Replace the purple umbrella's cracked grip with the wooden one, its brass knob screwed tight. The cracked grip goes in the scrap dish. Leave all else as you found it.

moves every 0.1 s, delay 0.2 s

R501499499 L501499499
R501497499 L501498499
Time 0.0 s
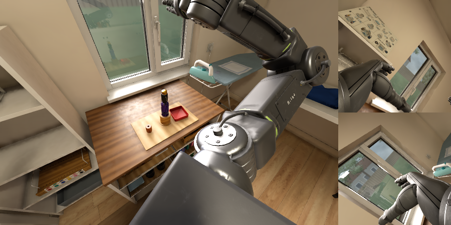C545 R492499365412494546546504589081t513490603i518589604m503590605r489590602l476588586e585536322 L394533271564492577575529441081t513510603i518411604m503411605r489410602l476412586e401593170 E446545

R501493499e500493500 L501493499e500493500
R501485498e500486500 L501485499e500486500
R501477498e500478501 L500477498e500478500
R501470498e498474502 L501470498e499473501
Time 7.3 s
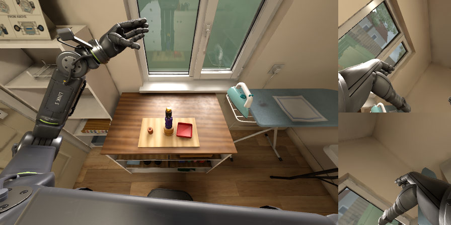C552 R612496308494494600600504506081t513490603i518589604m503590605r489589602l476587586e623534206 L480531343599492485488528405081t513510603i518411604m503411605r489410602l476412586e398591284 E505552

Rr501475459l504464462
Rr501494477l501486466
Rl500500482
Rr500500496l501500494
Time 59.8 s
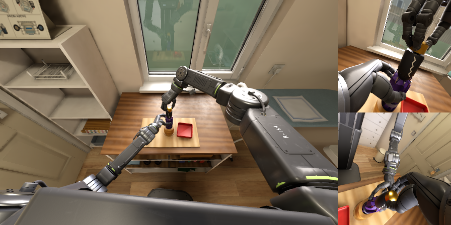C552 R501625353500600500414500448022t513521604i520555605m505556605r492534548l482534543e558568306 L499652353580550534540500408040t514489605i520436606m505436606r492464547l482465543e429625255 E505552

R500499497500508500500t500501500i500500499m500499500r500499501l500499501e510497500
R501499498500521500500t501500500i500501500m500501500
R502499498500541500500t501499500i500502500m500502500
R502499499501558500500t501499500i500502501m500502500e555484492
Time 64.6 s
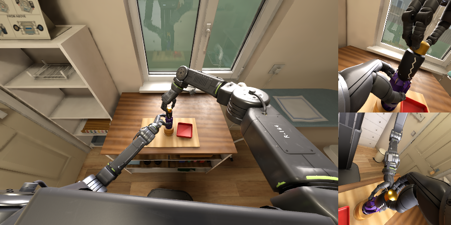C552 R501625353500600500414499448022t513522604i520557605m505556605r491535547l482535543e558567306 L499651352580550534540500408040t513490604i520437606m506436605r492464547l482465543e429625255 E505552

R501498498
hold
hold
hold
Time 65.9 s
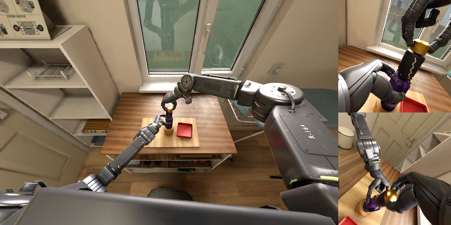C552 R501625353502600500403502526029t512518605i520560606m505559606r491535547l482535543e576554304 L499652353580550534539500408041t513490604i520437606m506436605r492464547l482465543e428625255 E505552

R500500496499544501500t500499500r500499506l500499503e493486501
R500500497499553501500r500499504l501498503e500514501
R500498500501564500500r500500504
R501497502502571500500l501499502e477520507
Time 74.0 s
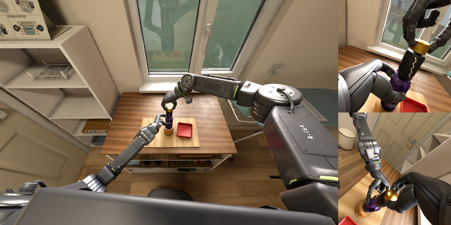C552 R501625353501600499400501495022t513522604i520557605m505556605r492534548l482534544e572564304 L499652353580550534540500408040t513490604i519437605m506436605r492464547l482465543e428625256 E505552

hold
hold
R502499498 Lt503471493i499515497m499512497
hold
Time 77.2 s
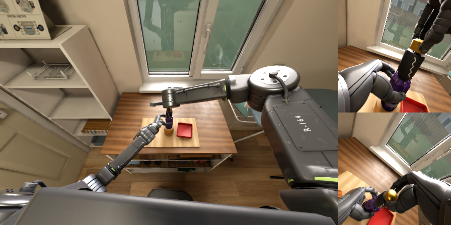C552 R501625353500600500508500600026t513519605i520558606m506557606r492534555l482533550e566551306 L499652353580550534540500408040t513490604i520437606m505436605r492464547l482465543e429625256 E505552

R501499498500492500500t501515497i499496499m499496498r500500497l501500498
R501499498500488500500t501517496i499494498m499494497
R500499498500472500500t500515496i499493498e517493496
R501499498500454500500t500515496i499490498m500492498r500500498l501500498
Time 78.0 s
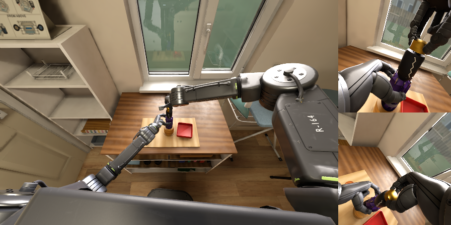C552 R501625352501600499461501592022t513521604i520557606m505556605r492534551l483533547e574549305 L499651353580550534540500408040t513490604i520437606m505437605r492464547l482465543e429625256 E505552

R499499500501453501500e510530498
R500499500501453501500 Le502501500
R501499499500446501500r499501498l500501499
R502499498499438501500
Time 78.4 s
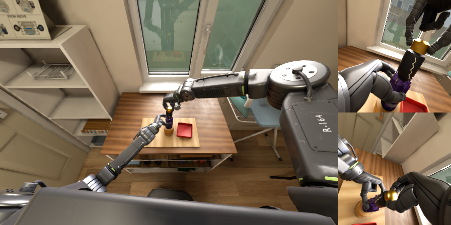C552 R501625353502600499416502555022t513521605i520557606m505555605r492534549l482533545e577548304 L499651353580550534540500408040t513490604i520437606m505436605r492464547l482465543e429625256 E505552

R501499497499432501500
R499499497499432502500
R499499497500449501500e443509508
R499499497500471501500t499515495r500501499l500501499
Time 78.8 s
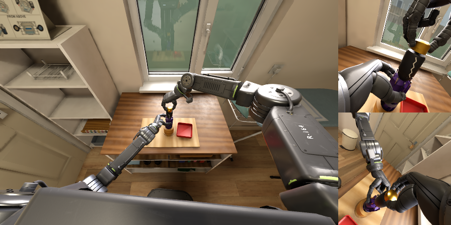C552 R501625353501600500400501492022t513521605i520557606m505555606r491534548l482534544e572564304 L499651353580550534540500408040t514490604i520437606m505436605r492464547l482465543e429626255 E505552

hold
hold
hold
hold
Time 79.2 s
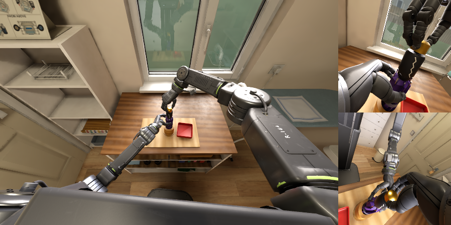C552 R501625352499600499414499449022t512521604i520556606m505555606r491535547l482535543e559567306 L499652352580550534540500408040t514490604i520437606m505437605r492464547l482465543e430626255 E505552

hold
R500499498500506499500t501512497i499493498m500495498r500501500
R500499498500514499500t500505499i500497499m500498499
R501499498501533499500t500499500i500501500m500501500r500499500e538495496
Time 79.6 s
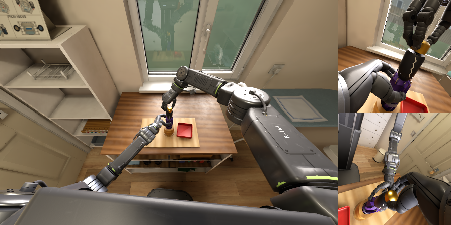C552 R501625353500600499414499449022t512521604i520556606m505555606r492535547l482535543e558567306 L499652353580550534540500408040t514490604i520437606m505437605r492464547l482465543e429626255 E505552

R502499499501552499500m500501500r500499500
R502499498501565500500t501498500i500502500m500502500e552473493
R500498498501568501500t501497500i500502500m500502500
R499498497501561502500t501495500i500506500m500506500r500500501l500500501e512441499
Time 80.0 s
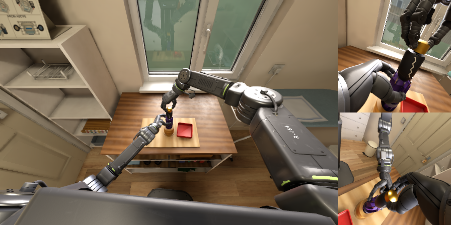C552 R501625353502600500403502477025t511520604i520557606m505557606r492535547l482535543e568565305 L499652352580550534539500408040t514490604i520437606m505437605r492464547l482465543e429626255 E505552

R499498497501551502500t501496500l500500502
R500498497500543502500t501498500r500499505l500499503e486452501
R500499496499544501500i499501499r500499504l501498505e493486501
R500499497499554501500r500501504l500499503e501514501
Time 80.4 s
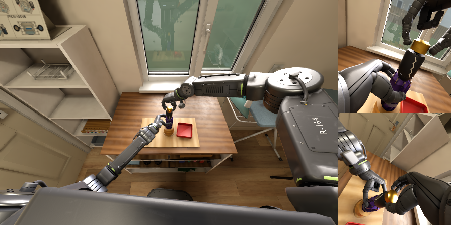C552 R501625353502600500412502548034t512515604i520563606m505562606r492535548l482535544e575548304 L499651353580550534540500408040t513490604i520437606m505436605r492464547l482465543e429626255 E505552

R501499500501564501500i500499500r500500504l500500502
R501497502503571500500m500499499l500500501
R500497501503564500500l500500501e468516508
R499498500502543500500r500500501l500500501
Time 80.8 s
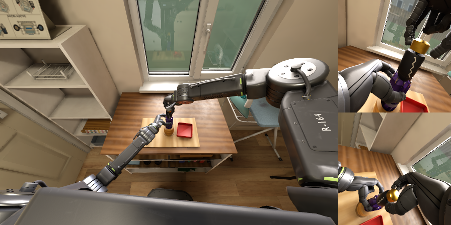C552 R501625352501600497452503588036t512515604i520564605m505564606r492534553l482533548e574547304 L499651353580550534540500408040t513490604i520437606m505436605r492464547l482465543e429626255 E505552

hold
Rl501499501
hold
hold
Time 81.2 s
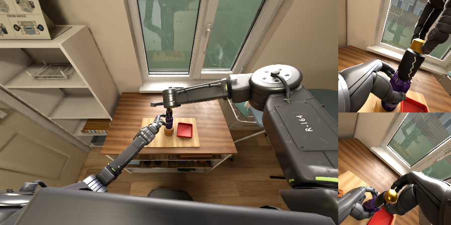C552 R501625353500600500508500600035t512515604i520563606m505563605r492534555l482533549e566551306 L499652353580550534540500408040t513490604i520437606m505437605r492464547l482465543e430626255 E505552

hold
R500499498
Rt500504501i500495500m500496501
Ri500494500
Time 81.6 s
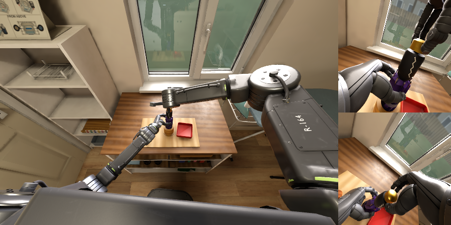C552 R501625353500600500508500600035t512515604i520563606m505563605r492534555l482532550e566551307 L499652353580550534540500408040t513490604i520437606m505436605r492464547l482465543e429626255 E505552

R500499499t500505500i500494500m500495500
R500499499500499500500t500506500i500494500m500494500
R500499499500497500500t500506500i500499500m500494500
R500499498500495500500t500502499i499498499m500499499
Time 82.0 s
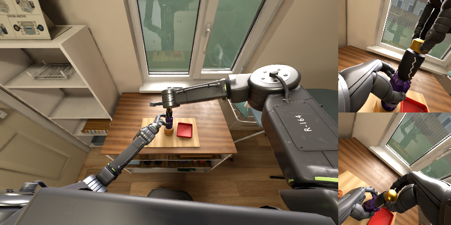C552 R501625353500600500508500600027t512519605i520558606m505559606r492534555l482532550e566551307 L499652353580550534540500408040t513490604i520437606m505436605r492464547l482465543e429626255 E505552

R501499498500493500500t501508498i499495499m500497498r500500499
R501499498500491500500t501511497i499493498m500495497r500500497l500500498
R501499499500481500500l501500498
R500499499500463500500t500511497i499492498m500494498l501500498e521493495
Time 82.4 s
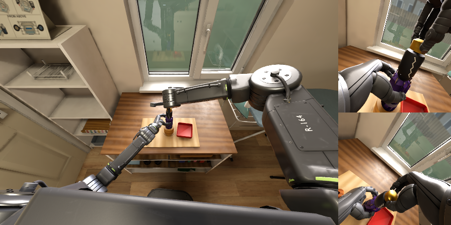C552 R501625352500600500504500600024t513520605i520557606m505557605r492534555l482532550e567551306 L499652353580550534540500408040t513490604i520437606m505436605r492464547l482465543e429626255 E505552

R501499498500448500500t500512497r500500498l501500498
R501499498500442500500r500500498e520485494
R501499497500444501500t500514496i499492498m500493498r500500498l500500498
R501498499500449501500t500515496i499491498r500500498l500500498
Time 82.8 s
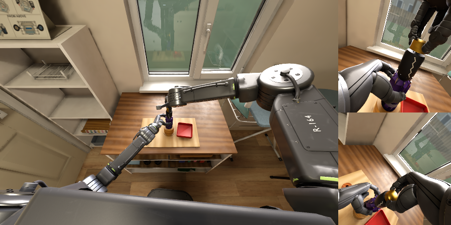C552 R501625352501600499469501595022t513521604i520556605m505556605r492534552l483532547e572549305 L499652353580550534540500408040t513490604i520437606m505437605r492464547l482465543e429626255 E505552

R500498500500453501500r500500498e509515498
R500498501500455501500m500492497r500500498l500501499
R500499500500452501500
R501499499500444501500
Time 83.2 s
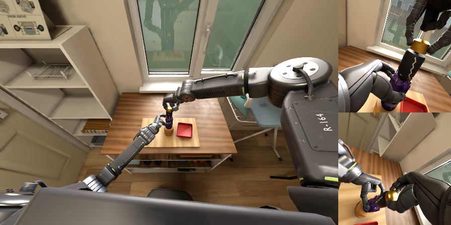C552 R501625352502600499416502555022t512522604i521555606m505557605r492534549l483533545e577550304 L499652353580550534540500408040t513490604i520437606m505436605r492464547l482465543e429626255 E505552

R501499498500436501500 Lt502471493i498516496m500512497
R500499497500430502500r499501499l500501499e447530509
R499499497499437502500
R498499497500458501500
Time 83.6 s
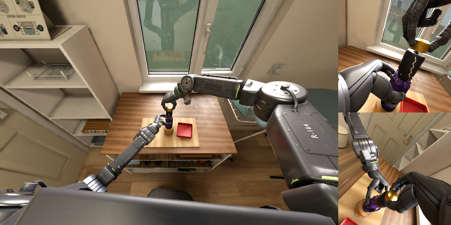C552 R501625353502600500400502504022t512522604i521555606m505556605r492534549l482533544e574562304 L499652353580550534540500408040t513489604i520437606m505436605r492464547l482465543e429626255 E505552

R499499497500479500500
Rr500501499l500501499
hold
hold
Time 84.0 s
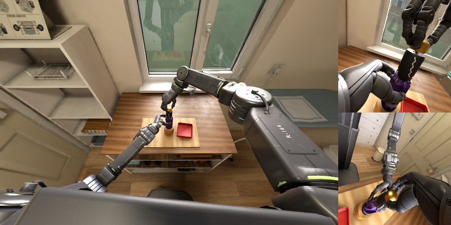C552 R501625352500600500413500450022t512522604i521555606m505556605r491534548l482534543e560567306 L499652352580550534540500408040t513490604i520437606m505436605r492464547l482465543e429626255 E505552

hold
hold
R500498498
R501496498
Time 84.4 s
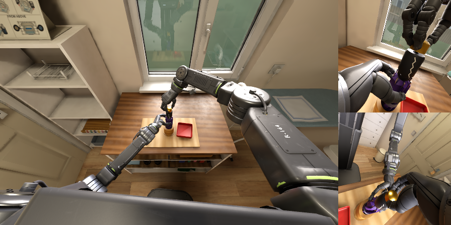C552 R501625352500600500414500448022t512522604i521555606m505556605r491535547l482535542e558567306 L499652353580550534540500408040t513490604i520437606m505436605r492464547l482465543e429626255 E505552

R501494498
R501493499
R500492499
R500492499
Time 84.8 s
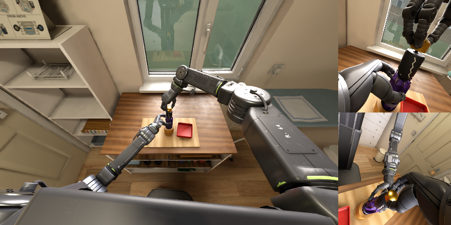C552 R501624352500600500414500448022t512522604i521555606m505556605r491535547l482535542e559566306 L499652353580550534540500408040t513490604i520437606m505436605r492464547l482465543e429626255 E505552

R500492498
R501494498e499495501
R501495498e499494501
Re499495500
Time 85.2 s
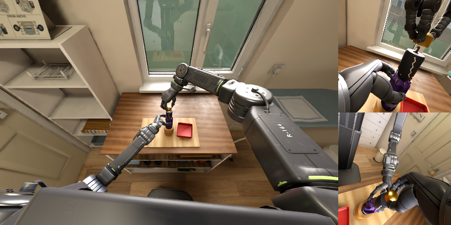C552 R501622352501600500414500448022t512522604i521555606m505556605r491535547l482535542e559565306 L499652353580550534540500408040t513490604i520437606m505436605r492464547l482465543e429626255 E505552

hold
hold
hold
hold
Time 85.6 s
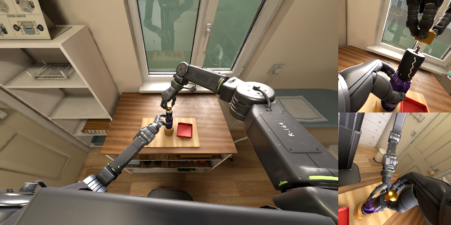C552 R501620352500600500414500449022t512522604i521555606m505556605r491535547l482535542e560563307 L499651353580550534540500408040t513490604i520437606m505436605r492464547l482465543e429626255 E505552

hold
R501500498t502515496r500501500
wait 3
R502489498 Lt502475495i498514497m500510498
R505479498500501500500 Lt501489499i499506499m500504499
R512472499500504500500 Lt500501500i500499500m500499500
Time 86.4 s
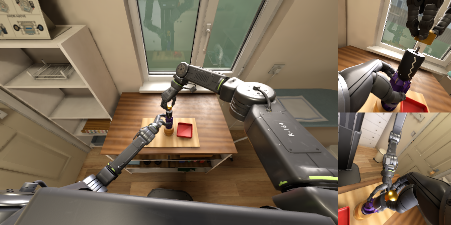C552 R501621352501600500414500448022t513522604i521555606m505556605r492536547l482535542e560563307 L499651353580550534540500408040t513490604i520437606m505436605r492464547l482465543e429626255 E505552

R520474499500508500500 Lt500501500
R528480499500513500500 L501498499t500501500i500498500m500498500
R534487499500517501500e543490491 L501496499500501501500t500501500i500498500m500498500
R539491499500519501500e546492488 L501490500499502503500t500504500i500495500m500496500
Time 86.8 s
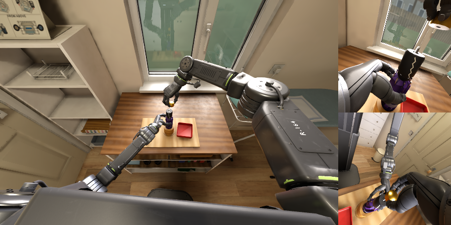C552 R505613352501600500412501453022t513522604i521555606m505556605r492536547l482535542e565559306 L499651353580550534539500408045t513492605i519435606m505435605r492464547l482465543e429626255 E505552

R542493499500520501500e546491485 L501485500498504505500t500507500i500491500m500491500r500502502l500502502
R543493498500520500500 L501479500497505508500i500490500m500491500r500502505l500501504
R543493499500520500500 L501474500497507510500t500503500r500501504
R543494499499520500500 L501471500497508511500m500497500l500500502
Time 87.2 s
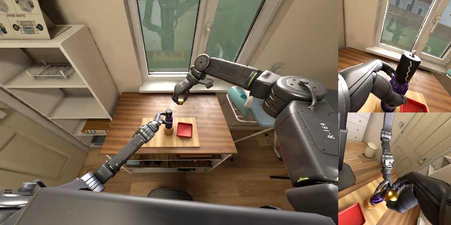C552 R517609352500600500404500474022t513522604i521555606m505556605r492536547l482535542e580556302 L499648353579553531537500407057t513497605i519427606m505428605r492466548l482467544e426624257 E505552

R544494499499520500500 L501471500496508511500i500500499r500500502l500500501
R544493499500521500500 L501473500496507510500l500500501
R543493499500521500500e533492477 L501477499497506508500r500500502l500500501
R543493499500520500500e529491477 L501481499498505507500r500500502l500500501e495491513
